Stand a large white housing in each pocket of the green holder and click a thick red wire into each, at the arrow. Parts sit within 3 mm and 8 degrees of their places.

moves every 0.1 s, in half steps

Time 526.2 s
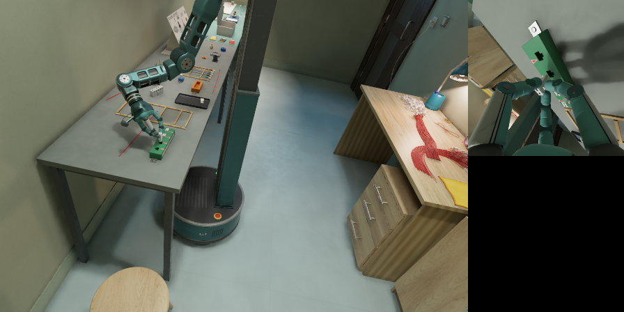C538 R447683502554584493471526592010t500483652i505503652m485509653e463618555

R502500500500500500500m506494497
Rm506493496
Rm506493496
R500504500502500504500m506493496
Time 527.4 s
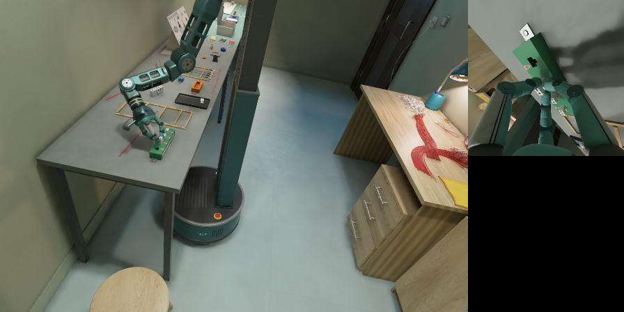C538 R447689502549587495469523592010t500483652i505503652m485509652e464618554

R500512500m506494497
R500510500m506494497
R500508500m506494496
R500506500i501500500m506493496
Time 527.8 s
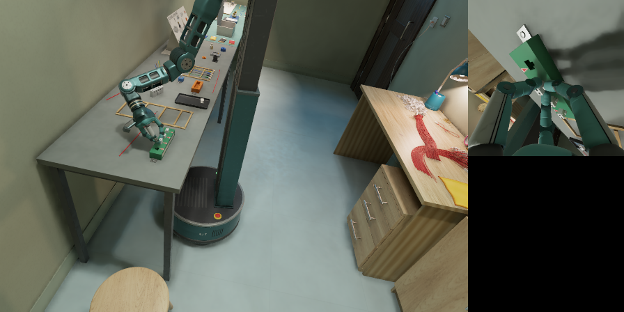C538 R447691502549587495469523592010t500483652i504502651m485509653e463618554

Rt500506497i501500500m507493496
R502504500t500507497m507492496
Rt499508496m508491495
Rt500506497i501500501m507493496
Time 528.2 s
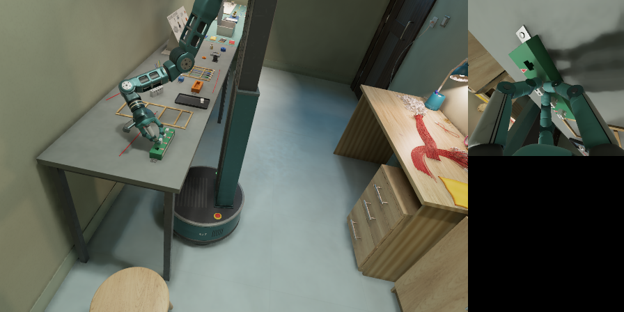C538 R447691502549587495469523592009t500483652i503502650m485509652e463617554

Rt500503499m503497499
Rt500499500i501500500m499500500
Rt500499500
Rt500498500i503501501m499501500
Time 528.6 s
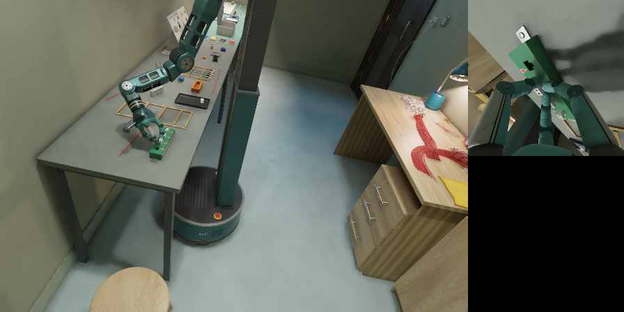C538 R447691502549587495469523592011t500481652i503502649m483510653e463617554

Rt500498500i504502501m498501500
Rt500496500i507504502m496502500
Rt500496500i516509503
Rt500498500i520512503m499501500
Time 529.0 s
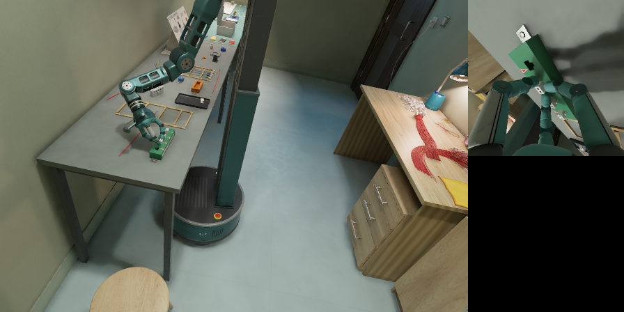C538 R447691502549587495469523592019t500477652i506504648m480512653e463618554

Ri522513504
Rt500501500i522513506
Ri521512507
Ri520512507
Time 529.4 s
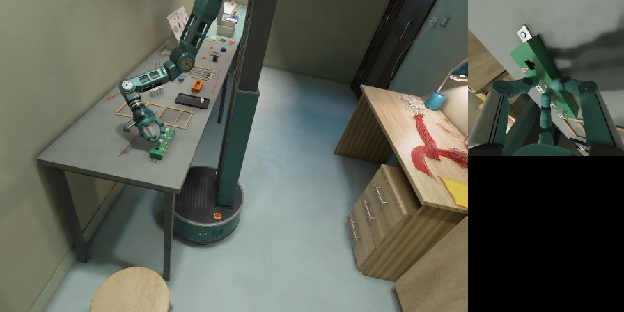C538 R447690502549587495469524592024t500478652i514508647m480511653e463617554

R500504500i521512508
R500502502i522513508
R500496502i511506505
R496486500i492495499
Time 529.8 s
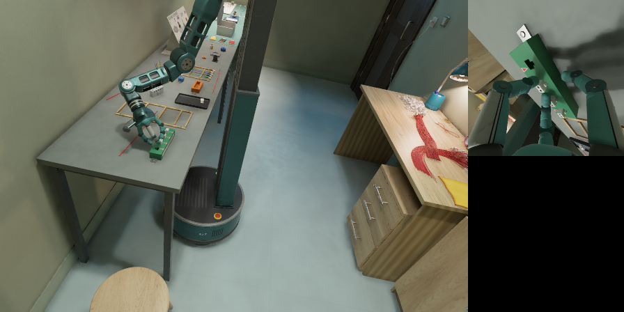C538 R447690502549587495469523592039t500478652i533519655m480511653e463618554

R496478500i487492498
R494472500i489493498
R492466501
R490462501i497498499
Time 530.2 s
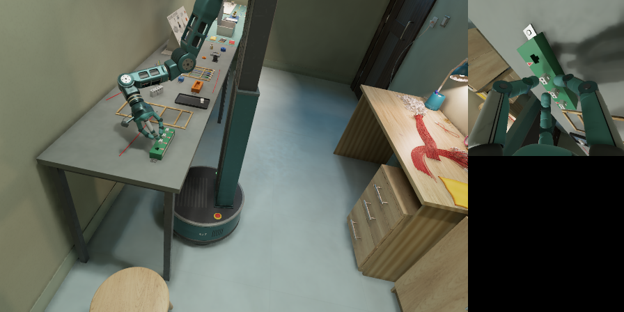C538 R445683502549587495469523592029t500478652i520512653m480511653e464618555

R490466501
R492474501
R496486502
R500494500
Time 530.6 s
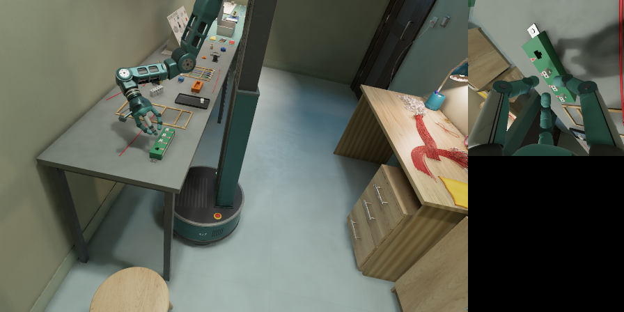C538 R444679502549587495469523592028t500478652i520511653m480511653e464618556

hold
hold
R475498508497498512500
R447496519492496528500
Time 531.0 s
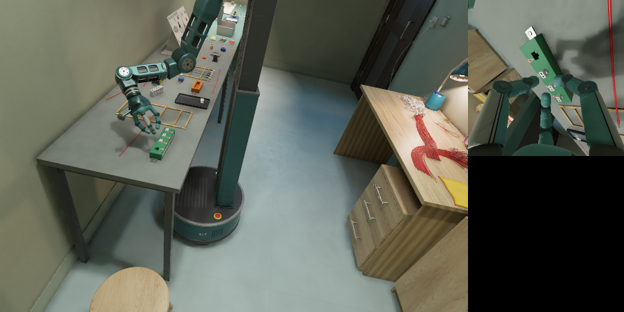C538 R440678503544590494466523591028t500478652i520511653m480511653e464618556

R420492531487496541500
R401490540487494549500
R394490551489492553500
R398490560493492554500
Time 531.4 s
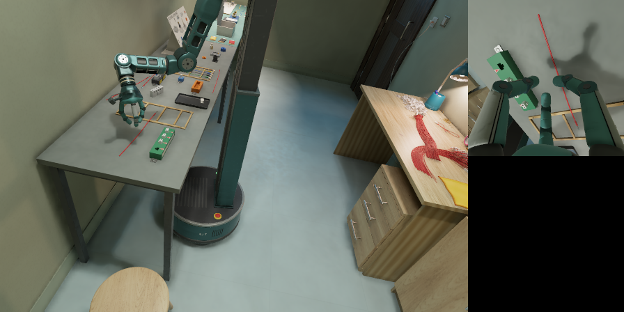C538 R418677513509599486455516588028t500478652i520511653m480511653e465619561

R403492568499492552500
R407492576503490550500
R416490585507488547500
R424490591511488545500
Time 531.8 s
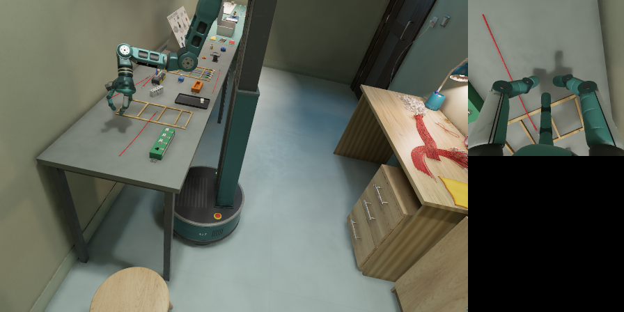C538 R397674530474596488445496584028t500478652i519511653m480511653e467620566

R432490596515486543500
R437488602517484541500
R449490609520482537500
R461492612524482536500
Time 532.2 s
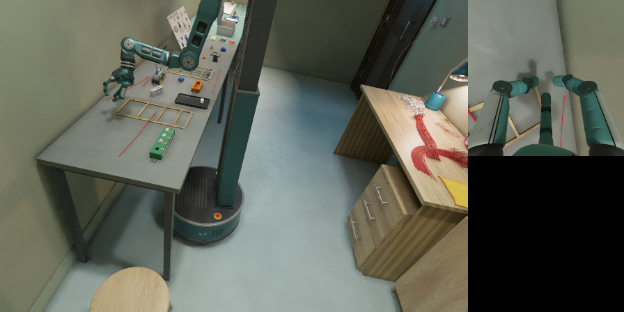C538 R384672553448585495441469574028t500478652i519511653m480511653e469621570

R472494618528480532500
R484496621530476526500
R498500620533474522500
R512502621535474518500
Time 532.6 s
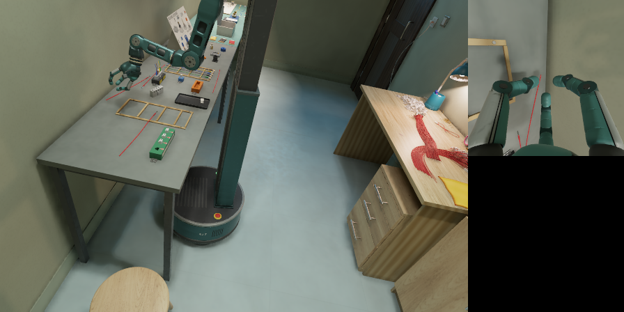C538 R381671580433574501437443553028t500478652i519511653m480511653e473622574

R526504620537472512500
R539506615538470506500
R553506610536468500500
R565508604534468496500
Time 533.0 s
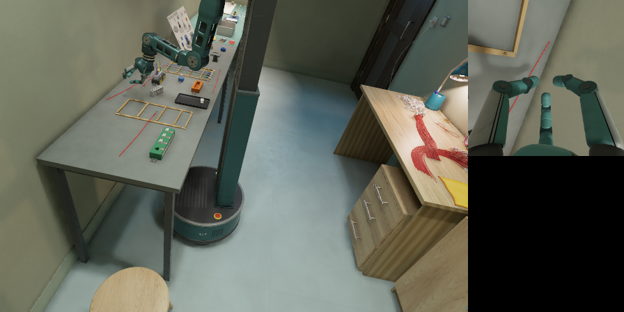C538 R391672605429571504431430520028t500478652i519511653m480511653e478623577

R576510595531468490500
R587512588529468486500
R595514576527468482500
R600514565523470477500
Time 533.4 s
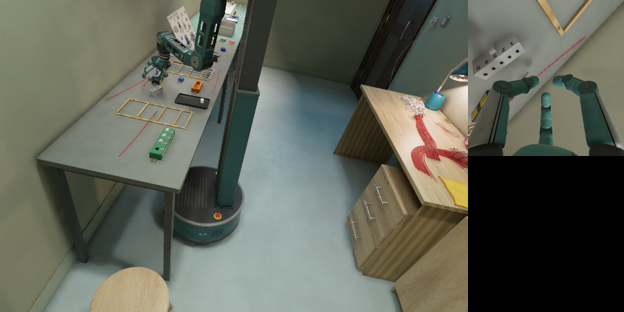C538 R411675623437577502423437488028t500478652i519511653m480511653e483623577

R607514555518472473500
R611514545512472471500
R614514533508474470500
R617516524504476470500
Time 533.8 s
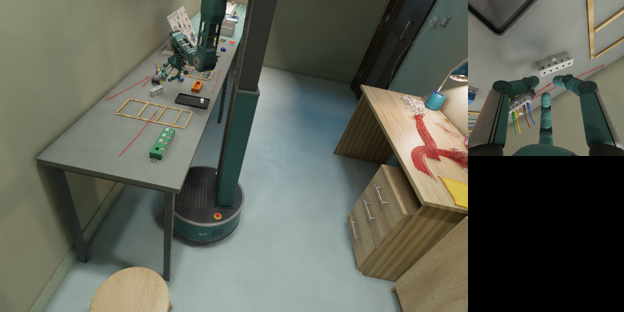C538 R436678632454589497416456467028t500478652i519511653m480511653e486623575

R619518514498476468500
R618516504494478468500
R617516489488478467500
R618516480484480467500
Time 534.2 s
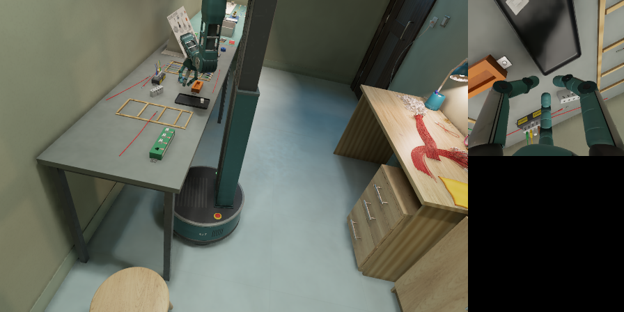C538 R463682632477596485415473455028t500478652i519511653m480511653e489624573

R614516471478480469500
R608516465476482470500
R588514466480486475500
R562510474483490481500
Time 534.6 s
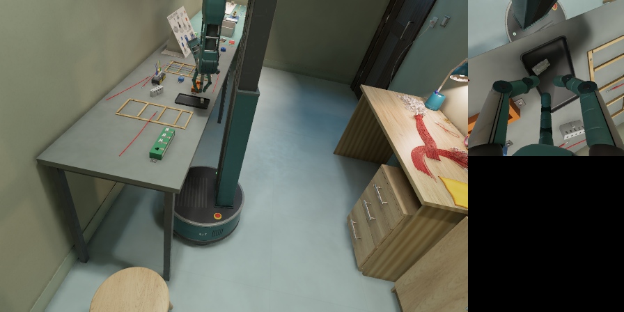C538 R485685624499595468416482449028t500478652i519511653m480511653e490624570

R531504486491494489500
R508500497
R500500500
hold
R500502500498500500500
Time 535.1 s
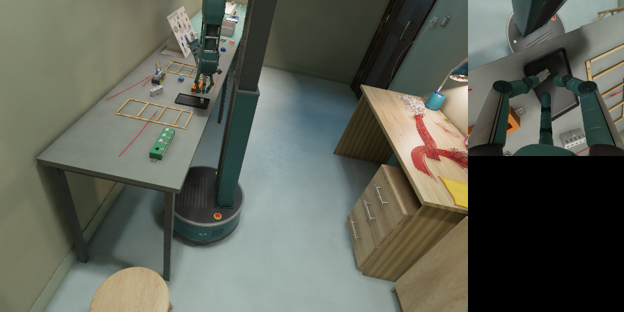C538 R487685623502594466416483448028t500478652i519511653m480511653e490624570

R500512494492498499500
R499524488488496499500
R499534486484496499500
R499540486482496499500
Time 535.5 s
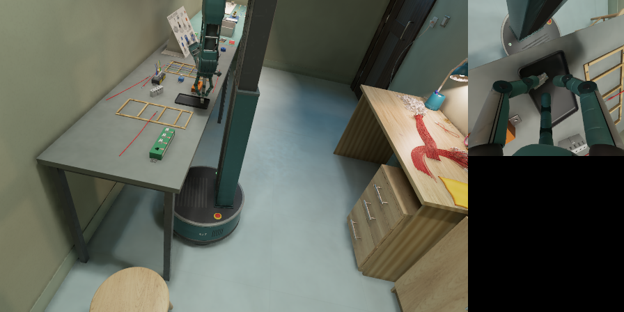C538 R487689621504591458417479448028t500478652i519511653m480511653e489624573

R499534490
R498524494496498500500
R500520496
R500516498
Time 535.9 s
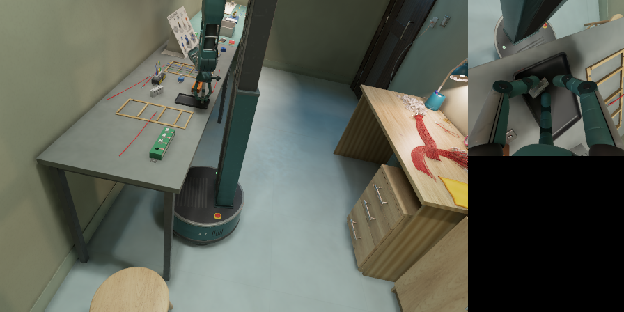C538 R487696619505588453418476448028t500478652i519511653m480511653e488624576

R500510500
hold
R500502500
Rt500502501i497498500m503499500
Rt500504501i495497500m504497500
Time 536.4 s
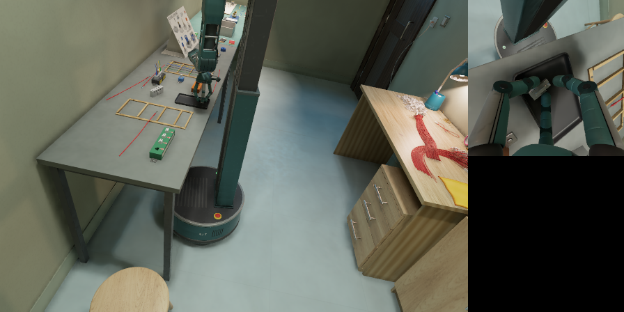C538 R487697619505588453418477448027t500479652i519511653m481511652e488624576

Rt500504500
Rt500505500i495497500m505497500
Rt500499500i495497500m500500499
Rt500499500i495497500
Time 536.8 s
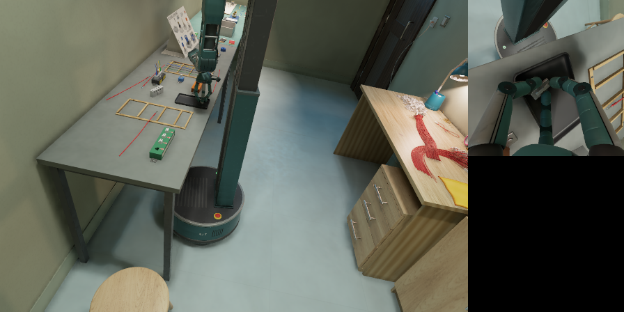C538 R487697619505588453418477448018t500482653i513508653m484509653e488624576

Ri495497499m500500499
Ri497498500
Rt500504499i496498498m505497498
Rt500506498i493496496m508495497
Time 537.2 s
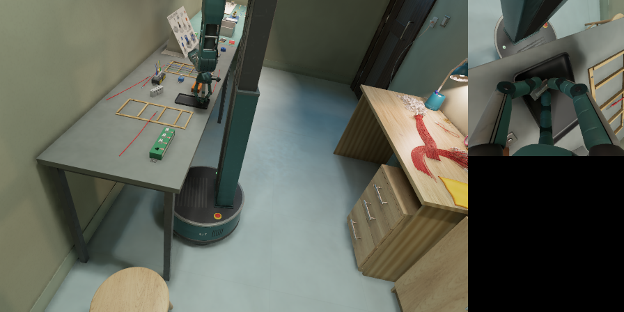C538 R487697619505588453418477448015t500483652i510506653m484510652e488624576

hold
hold
hold
hold
Ri495497497
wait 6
R500492500
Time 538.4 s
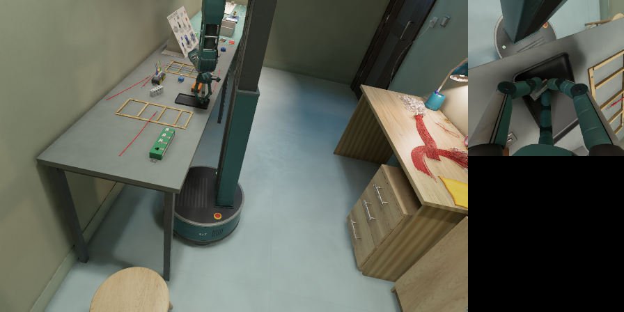C538 R487697619505588453418477448014t500483652i510506652m484509652e488624576

R500482500
R500478500i496498498m505496497
R500480500t500504498i497498498m504496497
R500488500m504496497
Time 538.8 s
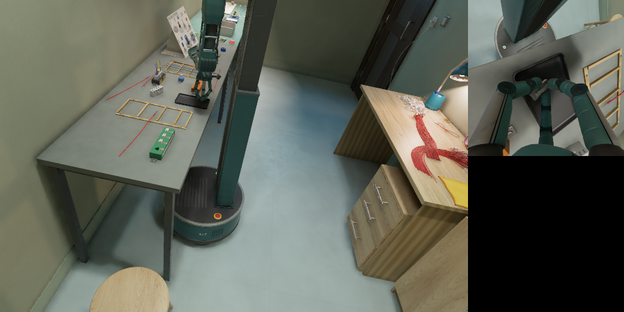C538 R487692619505588454418477448015t500483652i510506652m484509652e489624575

Rm504496498
Rm504496498
Rm504496498
R500500498i497498499m504496498
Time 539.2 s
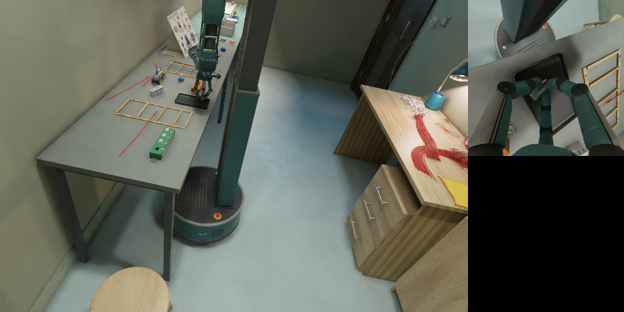C538 R487692619505588453418477448015t500483652i510506652m484509652e489624575

R498498494500494500500m504496498
R499498490500484500500m504496498
R499500484500476500500m504496498
R497500480500472500500i497498498m504496498
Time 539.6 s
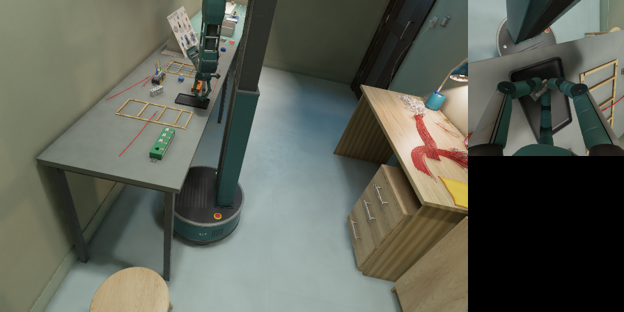C538 R487692617509588454424477439015t500483652i510506653m484509652e489624572

R497500478500470500500m504496498
R497500478500468500500m504495498
R497500478500468502500m504495498
R499500478500470502500m504495498
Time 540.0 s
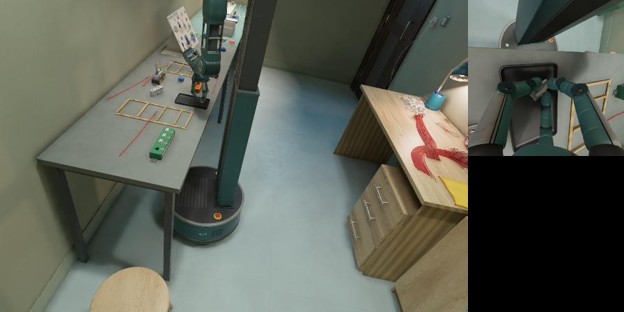C538 R487692612521588458443476421015t500483652i510506652m484509652e493623565

R499504478500472500500m504495498
R497510482500474500500i498499499m504495498
R499514488500484500500m504495498
R498516496m504495498
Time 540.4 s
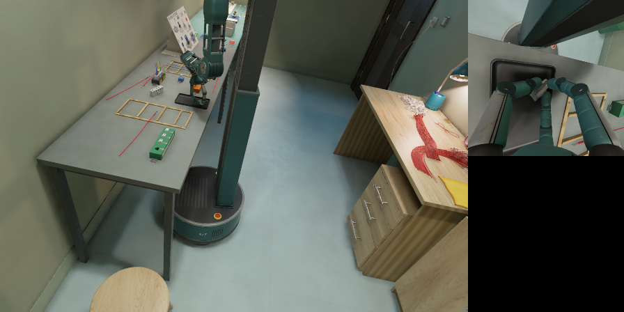C538 R487694608528588462455477414015t500483652i510506652m484509652e496623560

R500516498m504495498
R500514500m504495498
R500510500m504495498
Rm505495498
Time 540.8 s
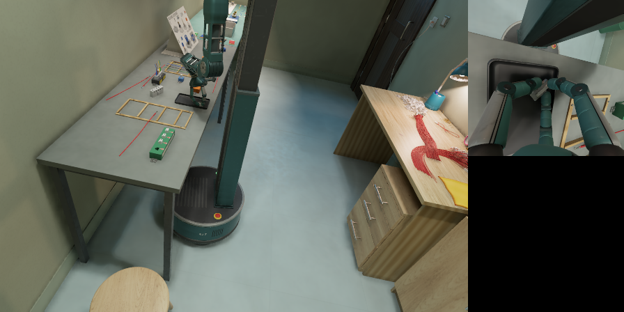C538 R487697608527588462455476414015t500483652i510506652m484509652e496623561

Rm505495498
Rm504495497
Rt500503499i498499499m503496498
R500500500500498500500t500501500i499500500m501499500
Rt500499500i501500500m499500500
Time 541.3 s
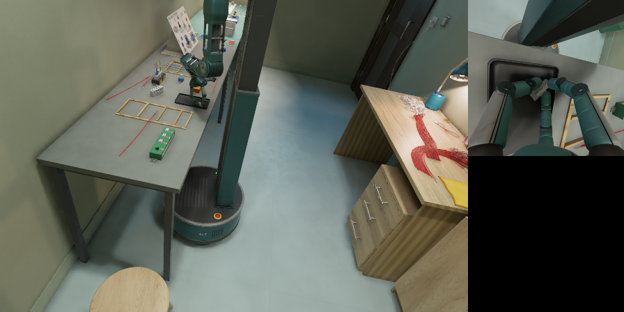C538 R487697608527588462456477414016t500483652i510506652m484509652e496623561

R500500500500500500500t500499500i501501500m499501500
Rt500498500i502501500m498501500
Rt500497500i503501500m498501500
Rt500495500i504502500m496502500
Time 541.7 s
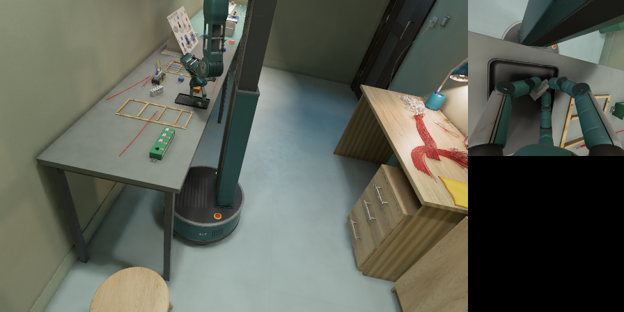C538 R487697608527588462456477414019t500481652i512507653m482510653e496623561

Rt500495500m496502500
Rm496502500
R500500500t500496500m497502500
hold
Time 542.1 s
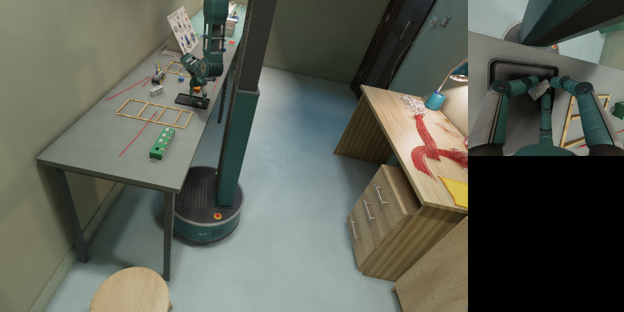C538 R487697608527588462456477414027t500476652i515509653m478512652e496623561

hold
R500500500t500499501i504502500m500500501
R500498500i501501499m501499500
R500496500t500501500i499499498m504498499
R500488500t500502499
